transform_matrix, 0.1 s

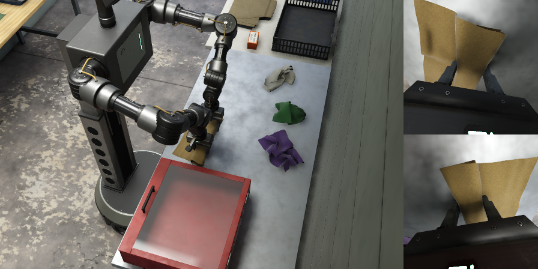R 465 -83 20, -1 14 -99, -100 -4 0, 51. L 460 55 19, 1 -14 -99, 100 4 0, 59. Base. Camera 928 -1167 1545, -25 59 -77, 93 36 -3
right matrix: 0.038 -0.999 -0.007 0.465 -0.989 -0.039 0.141 -0.083 -0.141 0.001 -0.990 0.020; gripper: 0.051
left matrix: -0.038 0.999 0.006 0.460 0.990 0.038 -0.136 0.055 -0.136 0.000 -0.991 0.019; gripper: 0.059
base: 0.000 0.000 0.000

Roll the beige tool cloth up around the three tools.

right matrix: 0.042 -0.999 -0.007 0.466 -0.989 -0.042 0.140 -0.084 -0.140 0.001 -0.990 0.031; gripper: 0.049
left matrix: -0.038 0.999 0.007 0.460 0.990 0.039 -0.135 0.055 -0.135 0.002 -0.991 0.031; gripper: 0.055
